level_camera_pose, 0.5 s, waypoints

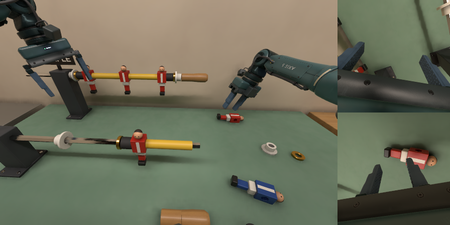R 275 293 495, -34 94 3, 92 33 23, 49. L -319 153 404, 22 98 4, -63 17 -76, 110. Base. Head 4 33. Camera 372, 0 55 84, 100 0 0
R569573374466594503592533523049 L420538351522598504437517424110 B500500500 E500500

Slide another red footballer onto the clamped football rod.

R569576375465594503587534465049 E500499
